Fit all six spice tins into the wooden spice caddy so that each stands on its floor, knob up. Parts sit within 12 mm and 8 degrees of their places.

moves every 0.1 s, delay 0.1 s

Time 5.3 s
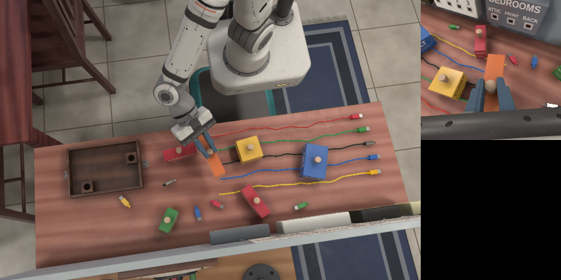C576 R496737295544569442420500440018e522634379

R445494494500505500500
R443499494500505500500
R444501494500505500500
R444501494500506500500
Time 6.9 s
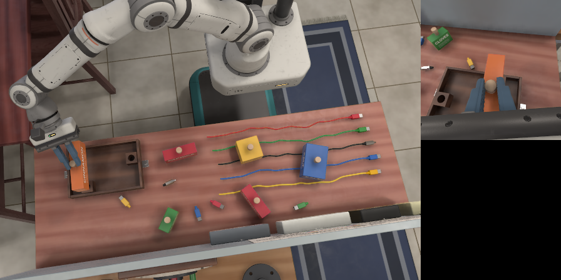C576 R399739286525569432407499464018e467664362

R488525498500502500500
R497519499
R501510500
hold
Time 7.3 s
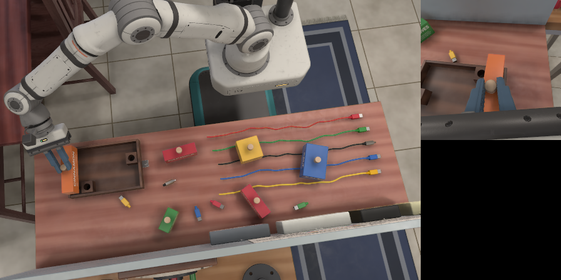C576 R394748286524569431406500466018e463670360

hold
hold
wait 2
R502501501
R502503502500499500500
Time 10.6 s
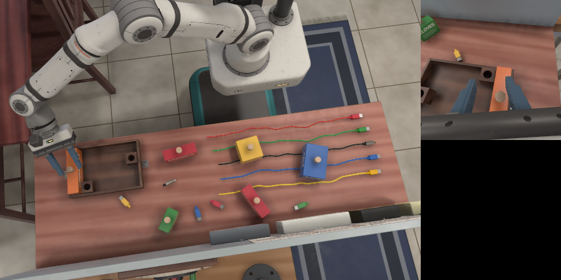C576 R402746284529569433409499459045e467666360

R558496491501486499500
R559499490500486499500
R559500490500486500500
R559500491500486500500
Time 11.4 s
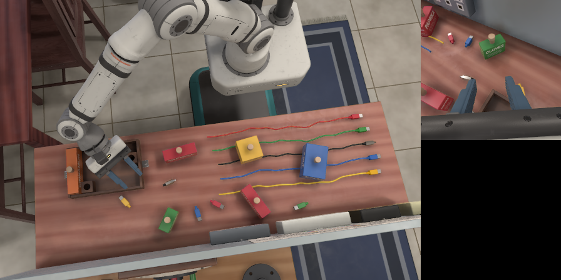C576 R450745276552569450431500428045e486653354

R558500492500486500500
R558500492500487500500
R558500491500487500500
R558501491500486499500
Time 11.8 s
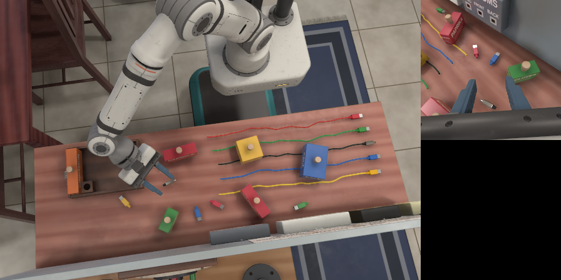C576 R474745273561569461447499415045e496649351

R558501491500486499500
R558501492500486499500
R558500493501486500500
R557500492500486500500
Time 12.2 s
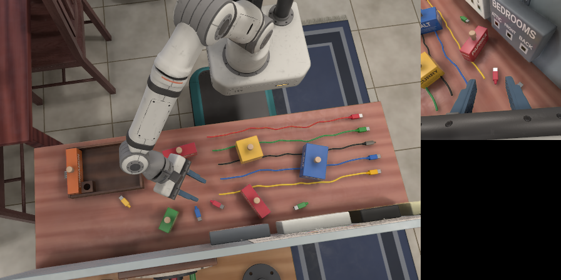C576 R498745269568569475465500406045e505648346

R557501491500487500500
R556502492499488500500
R554507492499489500500
R550511493499491500500
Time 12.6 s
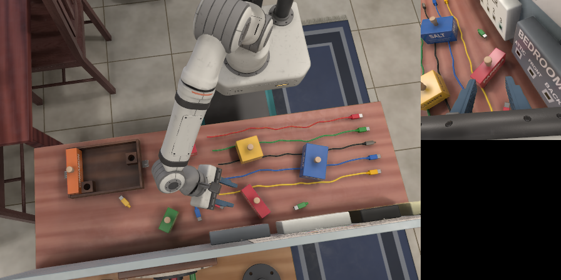C576 R521746266571569487483499402045e514648341

R536515495500495500500
R521515498500498499500
R509510500
R503504499500500500500
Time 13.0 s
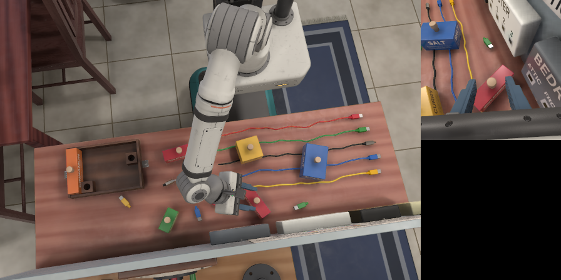C576 R532751264572568491488499401045e517650337

hold
hold
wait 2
R504506500
R506511500
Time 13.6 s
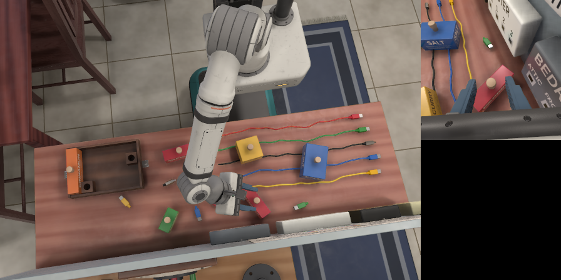C576 R532751264572569491488499401045e517650337

R509517500
R510520500500500500487
R510518500
R508512499
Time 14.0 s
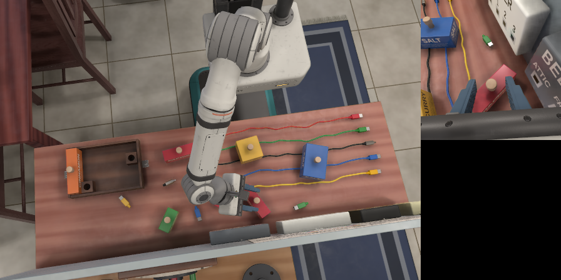C576 R535758264572569491488499401041e517653333

R504506500
hold
R501501500
R501501500500500500468
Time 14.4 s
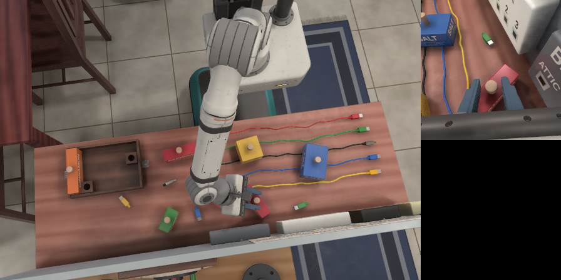C576 R536760264572569491488500401032e517653332

hold
hold
hold
R502501500
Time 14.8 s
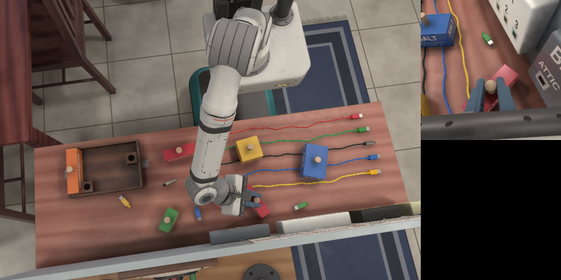C576 R536760264572569491488500401017e517653332

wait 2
R501493500
R499483500500501500500
R495472502500506500500
R490466504500511500500
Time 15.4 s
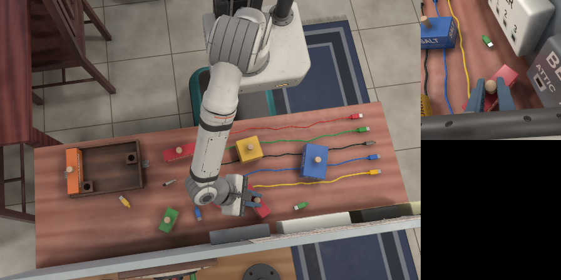C576 R535755264572569490486500401017e518650337

R483465505500515500500
R477470507500518500500
R473477508500519500500
R470482510500520500500
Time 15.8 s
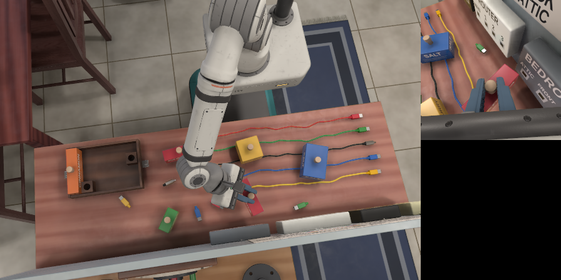C576 R527741266568568473464500407017e519642352

R468487510500520500500
R466490511500520500500
R465493512500519500500
R464495512500520500500
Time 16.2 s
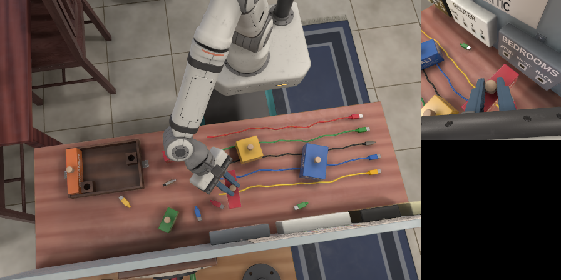C576 R512736271558568455438500421017e519637363

R463498512500520501500
R463499513500520501500
R463500513501520500500
R463501513501520500500
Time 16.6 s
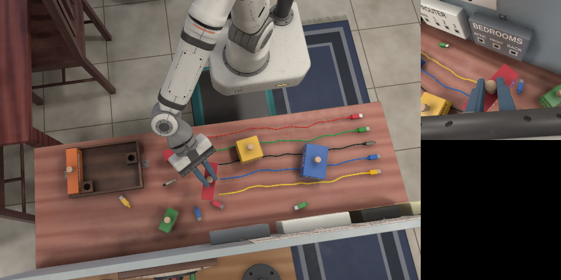C576 R496734276542568440418500442017e520635371

R463501513500519500500
R463501514500519501500
R462501514500520501500
R462501514500520501500
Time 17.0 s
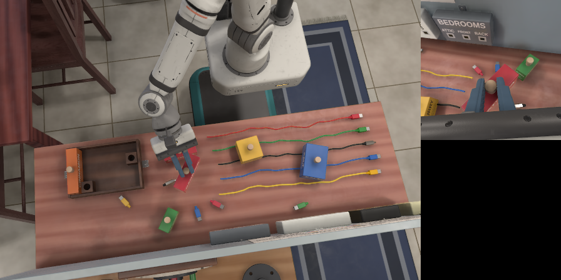C576 R479734282524568431405500468017e520634376

R462500514500520500500
R462501514500520500500
R463502515500520501500
R463502515500520501500
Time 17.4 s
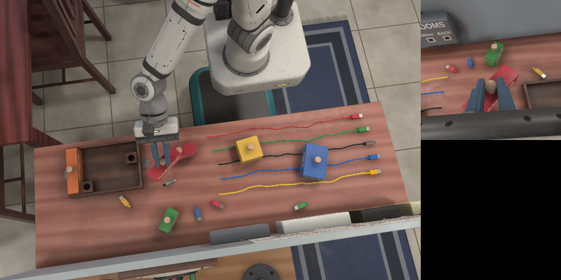C576 R463735288503568427400500496017e520634379

R463502515499520501500
R463503515499520501500
R464505515499520501500
R465507515499520501500
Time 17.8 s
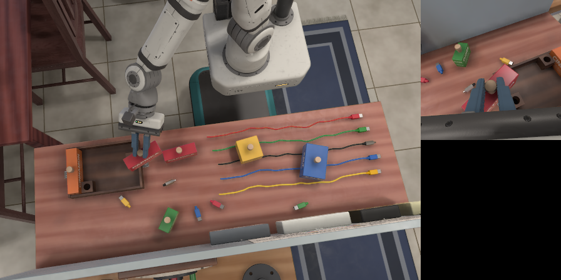C576 R446735295481567428403500525017e519634379

R465511515500519501500
R466514515500519501500
R471519513500515500500
R477524511501511499500
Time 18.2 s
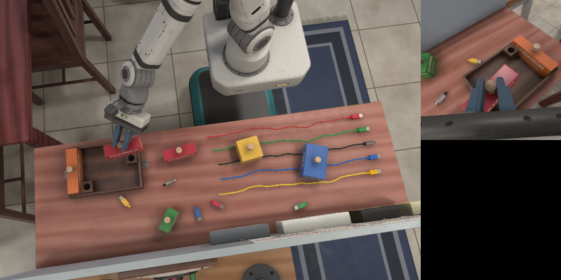C576 R431740301462567436414500551017e513636377

R486523507501506499500
R495519503501502499500
R501512501
hold
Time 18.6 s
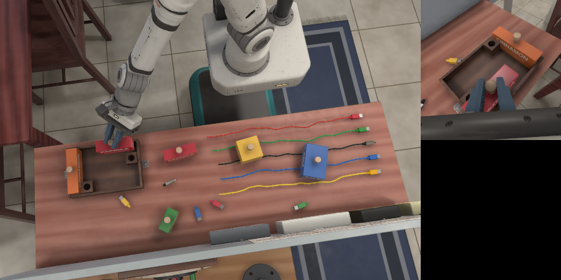C576 R425748304459569440418501557017e507638373

hold
hold
hold
R503504499
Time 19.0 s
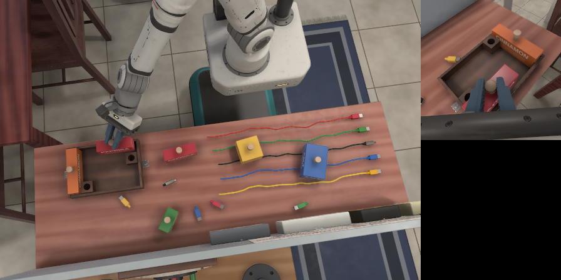C576 R425748304459569440418501557017e507638373

R503506499499501501500
R503508499
R503508499
R502508499
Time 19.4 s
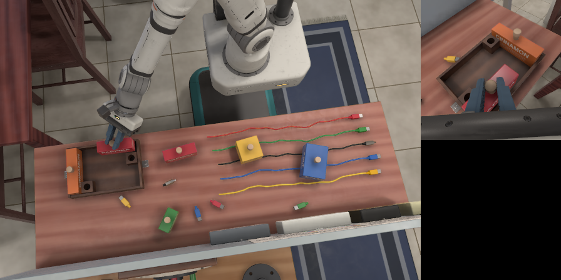C576 R425750304458568440418500557017e505638372

R502508500
R503506500
hold
R503502499
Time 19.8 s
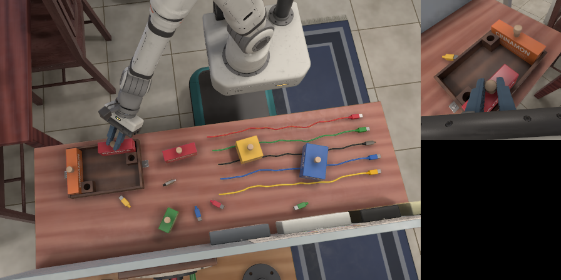C576 R425752304458568440418500557017e504639371

hold
hold
R502505500
R502510500
R503514501
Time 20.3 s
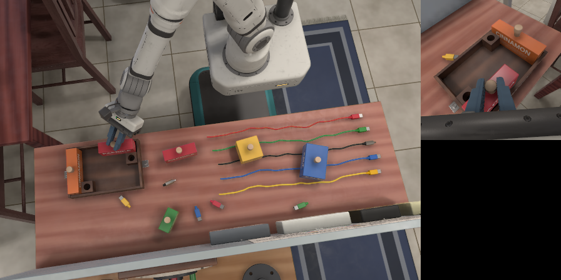C576 R425753304458568440418500557017e503640371

R505515501
R505512501
R504508500500499500500
hold
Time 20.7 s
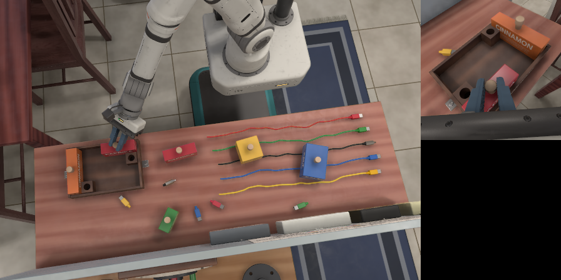C576 R426758304458568440418500557017e500641369

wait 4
R503502500
hold
hold
R503502500500500500510
